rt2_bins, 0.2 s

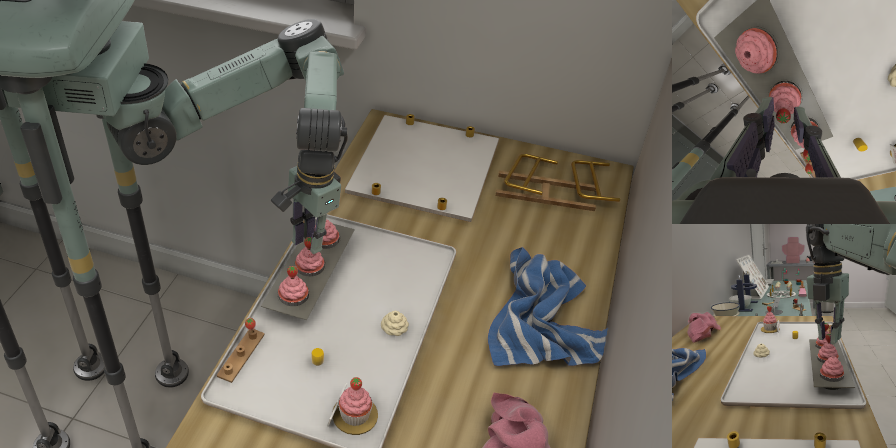R 587 -166 921, -8 0 -100, 74 -68 -5, 26. Camera 783 -1217 1940, -10 73 -68, 99 14 0

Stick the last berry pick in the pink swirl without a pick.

0 128 127 135 128 128 128 200
